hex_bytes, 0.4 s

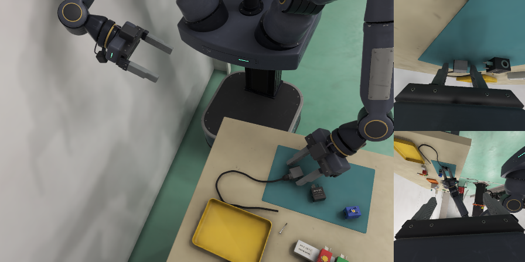R -190 551 523, 81 52 -29, 21 22 95, 106. L 127 777 298, -69 69 -19, 27 0 -96, 49. Camera 1648, -15 86 49, 98 18 0

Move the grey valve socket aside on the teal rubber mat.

7FF8017F780080080098A7FD7FE8028078007F9FFF
